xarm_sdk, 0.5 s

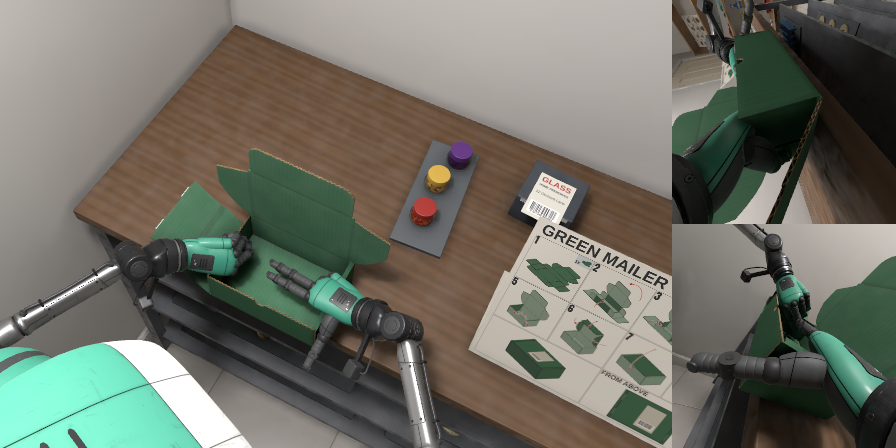R 474 36 11, 6 44 -90, 13 89 44, 96, tips 110 -6 71, 27 146 94, 4 156 99, -8 28 92, -19 32 91. L 521 212 42, 86 2 -51, -3 100 -1, 0, tips 12 -38 124, 25 -49 125, 7 -51 124, -10 -43 56, -22 -41 51. Base. Camera 39 -180 1124, 48 19 -85, 45 -89 5
right.set_servo_cartesian([474.4, 36.3, 11.4, 154.0, -0.4, 171.7])
right.set_gripper_position(850)
right.move_thumb(110.3, -5.7, 71.1)
right.move_index(26.9, 146.2, 93.8)
right.move_middle(3.9, 155.8, 99.5)
right.move_ring(-8.3, 27.8, 92.3)
right.move_little(-19.4, 31.7, 91.0)
left.set_servo_cartesian([521.2, 211.6, 42.4, -178.5, 59.6, -176.9])
left.set_gripper_position(0)
left.move_thumb(11.8, -37.9, 123.9)
left.move_index(24.9, -49.0, 125.3)
left.move_middle(7.0, -50.6, 123.8)
left.move_ring(-10.5, -43.0, 56.2)
left.move_little(-22.0, -41.5, 50.9)
base.move(0.0, 0.0, 0.0)

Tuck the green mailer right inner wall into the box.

right.set_servo_cartesian([473.6, 24.0, 3.9, 163.9, -0.7, 171.3])
right.move_thumb(105.7, -9.1, 77.5)
right.move_index(26.9, 146.4, 93.9)
right.move_middle(4.0, 156.8, 98.0)
right.move_ring(-8.0, 23.8, 84.9)
right.move_little(-16.2, 30.2, 85.5)
left.set_servo_cartesian([521.8, 212.7, 31.5, -179.2, 61.7, -177.9])
left.move_thumb(18.7, -67.4, 110.4)
left.move_index(18.7, -33.8, 118.4)
left.move_middle(5.2, -40.6, 118.0)
left.move_ring(-10.7, -43.3, 56.1)
left.move_little(-21.6, -41.5, 50.9)
base.move(-0.1, 0.0, 0.0)
